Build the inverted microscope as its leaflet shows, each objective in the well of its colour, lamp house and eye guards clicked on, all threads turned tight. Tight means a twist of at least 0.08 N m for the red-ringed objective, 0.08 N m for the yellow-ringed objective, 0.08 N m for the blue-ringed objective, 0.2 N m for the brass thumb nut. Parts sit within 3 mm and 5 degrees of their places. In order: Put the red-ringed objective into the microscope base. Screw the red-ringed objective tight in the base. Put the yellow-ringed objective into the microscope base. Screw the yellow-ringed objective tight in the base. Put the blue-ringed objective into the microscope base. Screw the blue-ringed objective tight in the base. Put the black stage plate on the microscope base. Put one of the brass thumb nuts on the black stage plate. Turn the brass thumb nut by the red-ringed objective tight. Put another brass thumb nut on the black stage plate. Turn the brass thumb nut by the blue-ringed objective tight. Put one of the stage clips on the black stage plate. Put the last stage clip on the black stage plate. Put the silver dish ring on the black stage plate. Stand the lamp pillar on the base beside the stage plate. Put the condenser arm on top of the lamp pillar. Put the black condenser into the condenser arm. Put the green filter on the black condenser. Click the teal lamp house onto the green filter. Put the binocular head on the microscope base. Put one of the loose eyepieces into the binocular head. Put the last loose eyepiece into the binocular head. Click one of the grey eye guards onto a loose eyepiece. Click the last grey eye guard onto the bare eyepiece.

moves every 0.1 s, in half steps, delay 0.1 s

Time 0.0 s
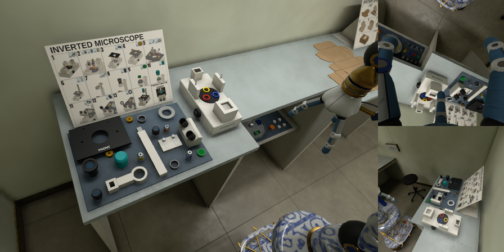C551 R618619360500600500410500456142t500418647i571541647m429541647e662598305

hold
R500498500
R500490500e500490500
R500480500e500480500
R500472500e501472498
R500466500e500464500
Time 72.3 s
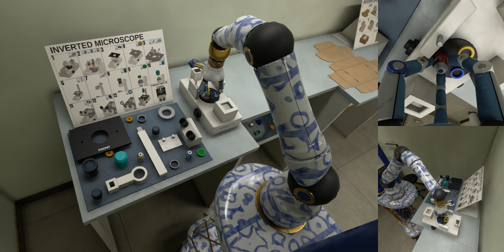C551 R546661429500600500566500575030t500477646i520511646m480511646e555559359

R500502500502412501500
R502502501502446501500
R503500499500482500500
hold
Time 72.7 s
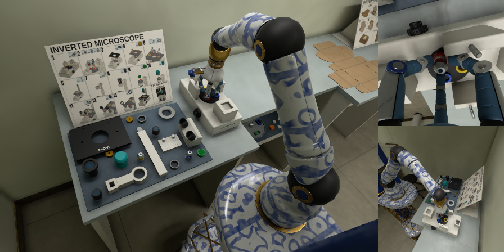C551 R547662430500600500521500598030t500477646i520511646m480511646e559557360

hold
Rt500502500i498499500m502499500
Rt500507500i493496500m507496500
Rt500502500i498499499m502499499
Rt500508497i489494495m512493495
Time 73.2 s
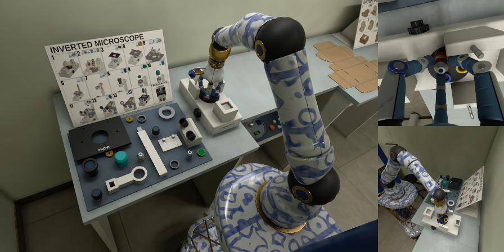C551 R547662429500600500521500598026t500479646i519511646m482511647e558557360

Rt500515492i481489488m519489488
hold
R500498500500504500500
R500498500500524500500
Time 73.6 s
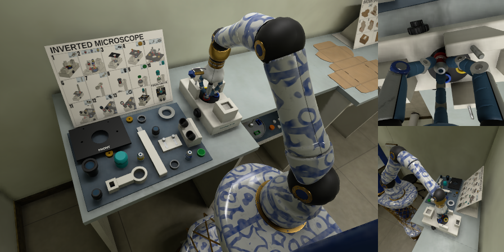C551 R547662429500600500521500598018t500482645i515509645m486508645e558557360

R500498500500540500500
R498498499500528500500t500514493
R500498500500510500500
Rt500515493i481489489m518489489
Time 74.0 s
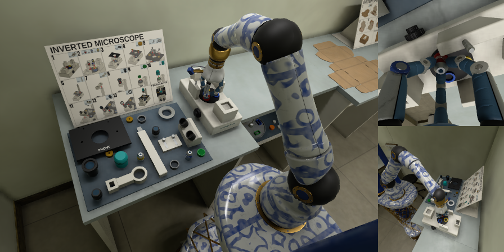C551 R547662429500600500541500591018t500482645i515509645m486508645e557558360

Rt500517492i480488488m520489488
R500498500500504500500
R500498500500528500500
R500498500500554500500
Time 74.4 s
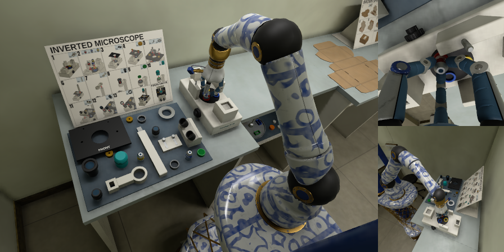C551 R547662429500600500549500587018t500483645i515508645m486508645e556558360

R499498502500566500500
R499498502500564500500t500519490i477486485m522487485e478510491
R499498502500540500500t500521488i475485483m524486483
Ri476485483
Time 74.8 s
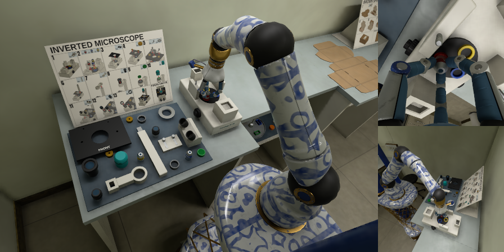C551 R547662429500600500581500559017t500483645i515509645m486508645e553560358

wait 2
Rt500511495i487492493m513492493
Rt500499500i499500500m501500500
Ri501500500m499500500
R500498500t500499500i501501500m499501500
Rt500499499i502501499m499501499
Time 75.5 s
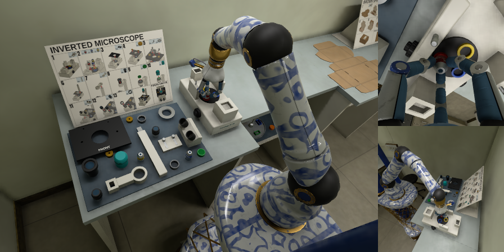C551 R547662429500600500581500558022t500480646i516510646m484509646e552560358

Rt500499499
Rt500499499
Rt500499500
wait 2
R500498500500478500500
R500496500500440500500
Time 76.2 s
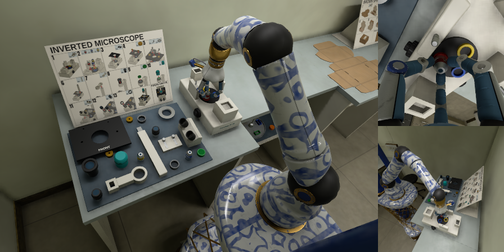C551 R547662429500600500577500564024t500479645i517510645m483509645e553560358

R500498500500414500500
R500502500500406500500m499500500
R500504500500426500500t500499501i501500501m498501501
R500502500500466500500
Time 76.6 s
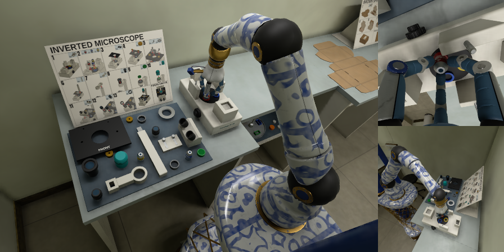C551 R547662429501600500524500597025t500479645i518510645m483509645e558558360

Rt500499501i502501501m498502501
Rt500499501i502501501
R500498500m498501501
Rt500505500i497498501m504498501
Ri492495501m508495501
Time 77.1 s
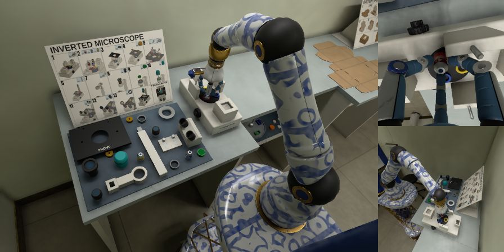C551 R547662429501600500521500598028t500478647i520511646m481511647e558558360

Rt500506500m505498500
Rt500500499i495497500m506497500
Rt500506498i493496496m507496496
Rt500515493i483490489m518489489
Rt500523488i473485480m527484480
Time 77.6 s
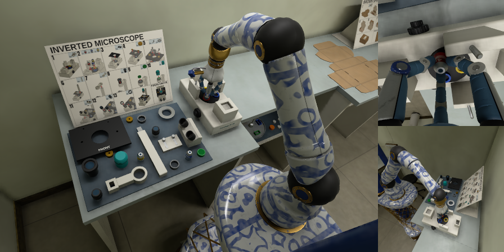C551 R547662430500600500521500598020t500481647i516509648m485509648e558558360

Rt500524486i472484478m528484478
R500500500500512500500t500523487i472484479m528484479
R500498500500534500500
R500498500500536500500
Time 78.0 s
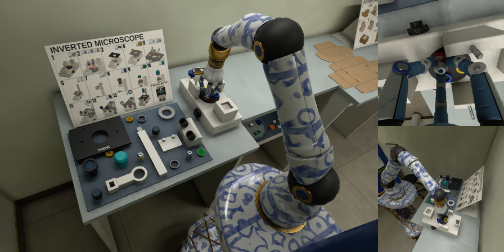C551 R547662429500600500529500596017t500483646i514508646m486508646e557558360

R500498500500518500500
hold
hold
R500498500502530501500
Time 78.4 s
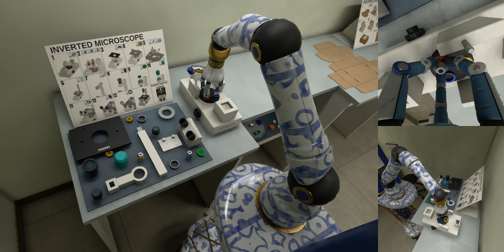C551 R547662429500600500541500591017t500483646i514508646m486508646e557558360

R500498500500558500500
R500498500500566500500
R500498500500564500500
R500498500500540500500
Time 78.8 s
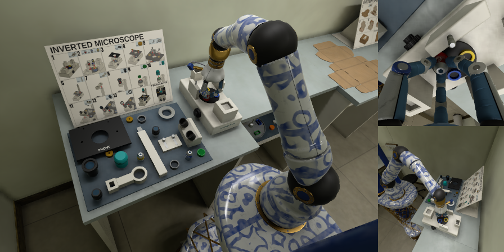C551 R547662429500600500574500568017t500483646i514509646m486508646e554559359

hold
hold
Rt500517491i479486486m521487486
Rt500506497i492495496m508495496
R500496500t500499500i501500500m500501500
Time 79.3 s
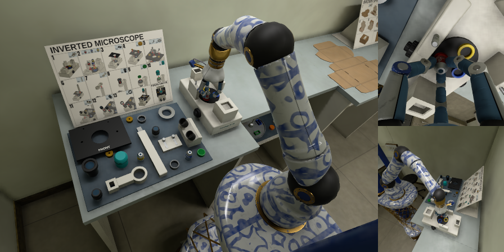C551 R547662429500600500581500559018t500482646i515508647m486508647e553560358

Rt500499500i501501500m499501500
Rt500499500i501501500m499501500
Rt500498499i501501499m499501499
Rt500496499i504502499m496503499
Rt500495500m495503499
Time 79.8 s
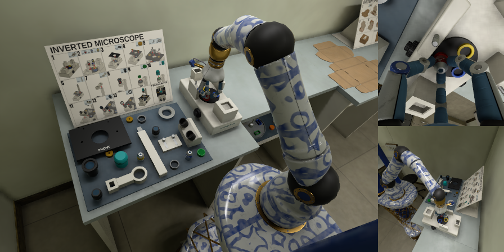C551 R547662429500600500581500559023t500480646i517510647m483510647e553559358

R500500500t500497501m496502500
Rt500499501
hold
hold
R500500500500494500500
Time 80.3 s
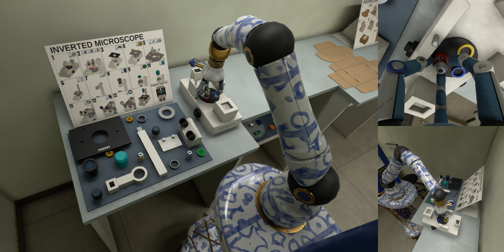C551 R546662429500600500581500559031t500476647i520512646m479512646e553560358

R500498500500460500500e504498500
R500496500500424500500
R500500500500408500500
R502502501500412500500
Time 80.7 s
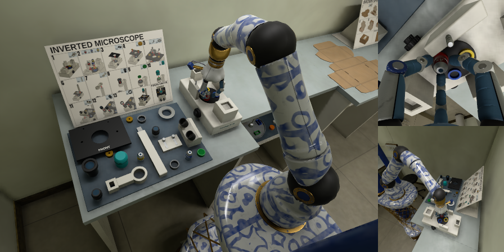C551 R546661429500600500552500585031t500476647i520512646m479512646e556558359

R500502500500446500500
R500500500500482500500
hold
hold
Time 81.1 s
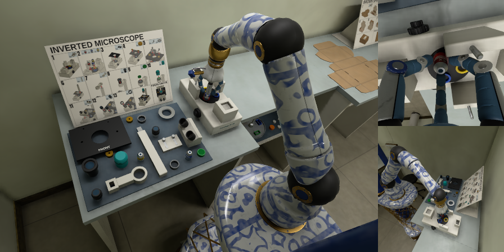C551 R547662430500600500521500598031t500476647i520512646m479512646e558558360

Rt500506500i496498500m504497500
Rt500511500i491495500m509495500
Rt500504499i496498499m504498499
Rt500509495i488493494m513493494
Rt500517490i480488486m521488486
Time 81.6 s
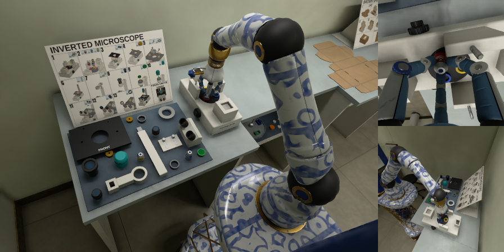C551 R546662429500600500521500598021t500482648i516510647m484509647e558558360

Rt500522488i475485482m525485482
R500498500500512500500t500521488
R500498500500534500500
R500498500500536500500
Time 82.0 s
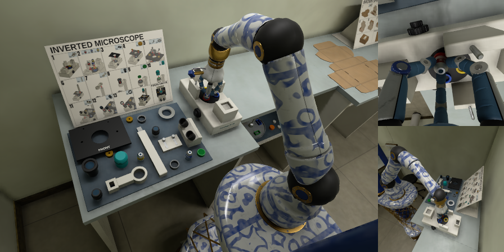C551 R547662429500600500525500597017t500483646i514509645m486508645e558558360

R500498500502520501500
Rt500520489
R500498500500500500500
hold
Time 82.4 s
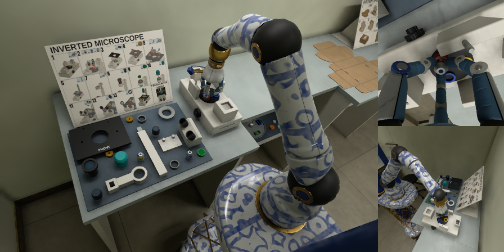C551 R547662429500600500541500591017t500483645i514509645m486508645e557558360

hold
R500498500500528500500
R500498500500558500500
R500498500500568500500
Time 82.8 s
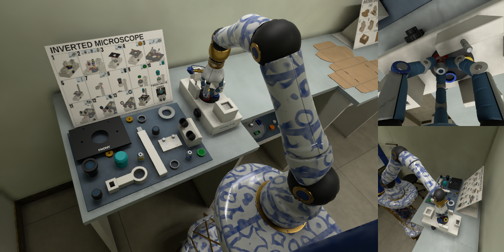C551 R547662429500600500554500584017t500483645i514509645m486508645e555559359

R500498500500564500500
R500498500500538500500i477484483
R500498500500512500500
hold
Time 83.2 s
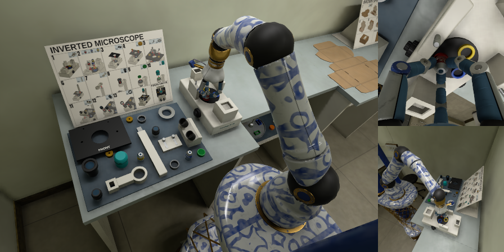C551 R547662429500600500581500559017t500483645i514509645m486508645e553560358

hold
Rt500510495i488492493m512492493
R499496502t500499500i499500500m501500500
Ri501500500m499500500
R500496500t500499500i501501500m499501500
Rt500499499i502501499m499501499
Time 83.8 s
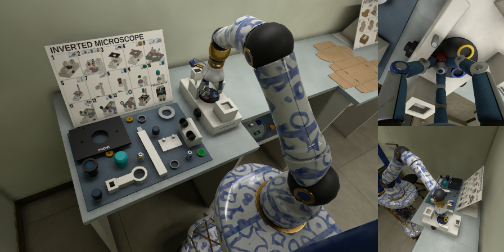C551 R546662430500600500581500559021t500481646i516510646m484509646e553560358

hold
Rt500499500
hold
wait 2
R500500500500478500500
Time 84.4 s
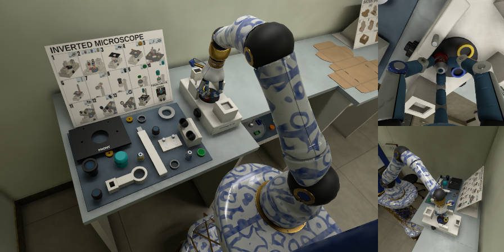C551 R546661429500600500581500559024t500479646i517510645m483510645e553560358

R500498500500440500500
R500498500500414500500e517490506
R500500500500406500500
R500504500500426500500t500499500i501500501m499501501
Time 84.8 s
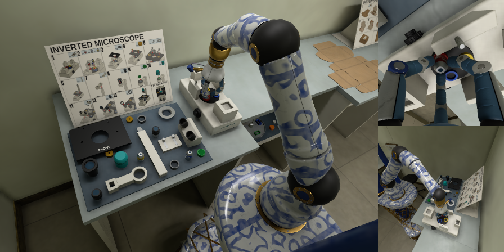C551 R546661429500600500536500593024t500479646i517510645m483510645e557558360

R502502501500466500500m498501501
R500500500500492500500i502501501
Rt500499501i502501501m498501501
Rt500499501
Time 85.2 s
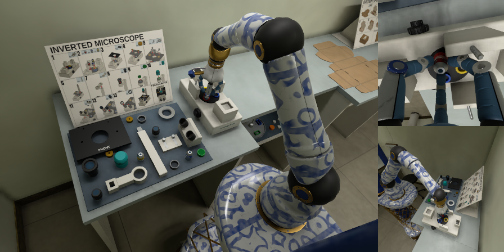C551 R546662430500600500521500598028t500478646i519511646m481511646e558558360

Rt500504501i497498501m503498501
Rt500505500i492495501
Rt500505500m504497500
Rt500501500i495497500m505497500
Rt500502499m502499499
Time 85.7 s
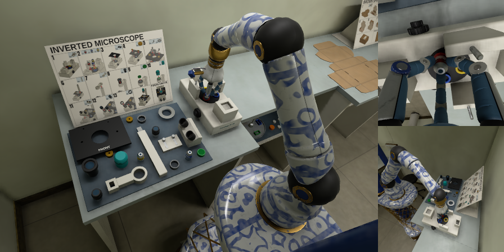C551 R546662430500600500521500598021t500481647i515509648m484509648e558558360

Rt500511495i487492492m512493493
Rt500519490i477487485m521488486
hold
R501498498500512500500
R503498499500534500500t500517492i479487486
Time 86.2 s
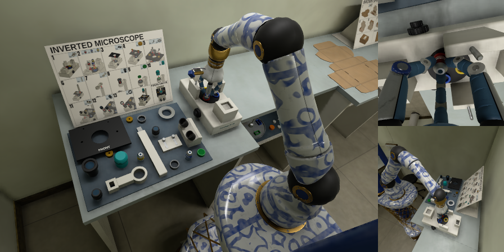C551 R546662430500600500522500598018t500482646i514508647m485509646e558558360

R502498501500538500500
R500498500500520500500t500518491i477487485m521487487
R501498498t500517492i478488486m519488488
hold
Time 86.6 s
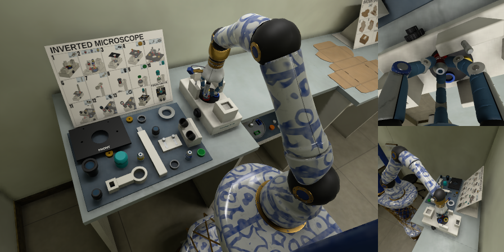C551 R546662430500600500541500591018t500482646i514508647m486509646e557558360

hold
R500498500500528500500t500520489i474485482m523486484
R500498500500558500500t500522488i472484479m525484482
R501498498500568500500t500521489i474485481m524485484
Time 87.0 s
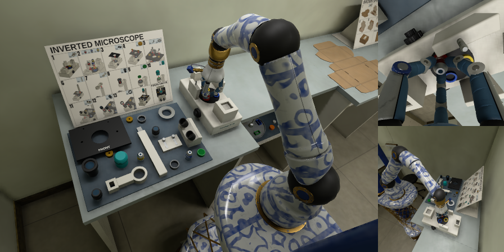C551 R546662430500600500560500580017t500483646i514507647m486509646e555559359

R500498500500564500500t500516492i478488486m518487488
R500498500500540500500i477489486
Rt500519490i474489483m519484486
Rt500521489i471487480m521482484
